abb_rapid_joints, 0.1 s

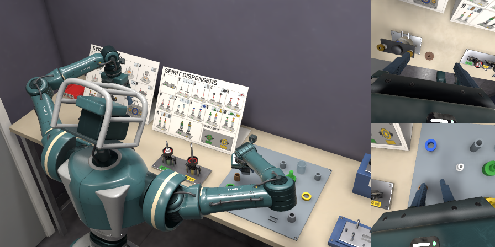R joints 110 64 -124 116 -107 47 37, 491 -258 951, 46 19 -87, 38 -93 0, 34. L joints 122 57 -108 92 -73 99 -147, 467 334 1121, 0 0 -100, 0 -100 0, 110. Torso joints 408. Base. Camera -631 -781 2175, 64 45 -62, 53 -85 -7
T_ROB_R: MoveAbsJ [110.4,64.0,-124.5,116.4,-107.4,46.6,37.2], vmax, fine, tool0;
T_ROB_R: g_MoveTo 34.1;
T_ROB_L: MoveAbsJ [122.0,57.2,-107.5,91.6,-72.8,99.2,-146.7], vmax, fine, tool0;
T_ROB_L: g_MoveTo 110.0;
Set_torso [407.7];
Set_base [0.0,0.0,0.0];

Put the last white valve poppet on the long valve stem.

T_ROB_R: MoveAbsJ [108.2,63.4,-123.7,106.0,-99.7,43.4,24.8], vmax, fine, tool0;
